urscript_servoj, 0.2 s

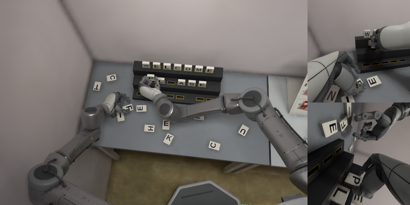R joints 73 10 -101 72 -11 -56 39, 743 160 976, 89 -29 -36, 31 95 0, 18, tips 15 26 134, 16 72 135, 7 48 67, -11 47 60. L joints 61 70 -102 90 11 9 114, 653 293 916, -10 -53 -84, -98 18 0, 19, tips 15 -26 134, 17 -76 135, 7 -47 80, -11 -43 71. Torso joints 813. Base. Camera 198 185 2088, 35 -1 -94, -19 -98 -6
servoj([1.2708, 0.1742, -1.7558, 1.2508, -0.1880, -0.9857, 0.6724]) # right
rq_move(211) # right
set_thumb([0.015, 0.026, 0.134]) # right
set_index([0.016, 0.072, 0.135]) # right
set_middle([0.007, 0.048, 0.067]) # right
set_ring([-0.011, 0.047, 0.060]) # right
servoj([1.0617, 1.2251, -1.7735, 1.5708, 0.1941, 0.1551, 1.9919]) # left
rq_move(208) # left
set_thumb([0.015, -0.026, 0.134]) # left
set_index([0.017, -0.076, 0.135]) # left
set_middle([0.007, -0.047, 0.080]) # left
set_ring([-0.011, -0.043, 0.071]) # left
set_torso([0.813])
set_base([0.000, 0.000, 0.0000])

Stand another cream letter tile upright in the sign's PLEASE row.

servoj([1.2736, 0.1625, -1.7645, 1.2392, -0.1761, -0.9898, 0.6548]) # right
rq_move(249) # right
set_thumb([0.014, 0.034, 0.132]) # right
set_index([0.017, 0.064, 0.133]) # right
set_middle([0.007, 0.048, 0.068]) # right
set_ring([-0.011, 0.046, 0.060]) # right
servoj([1.0442, 1.2102, -1.7560, 1.5775, 0.1926, 0.1315, 1.9858]) # left
rq_move(196) # left
set_thumb([0.014, -0.022, 0.134]) # left
set_index([0.016, -0.079, 0.135]) # left
set_middle([0.006, -0.047, 0.080]) # left
set_ring([-0.011, -0.044, 0.071]) # left
set_base([0.000, 0.000, -0.0002])
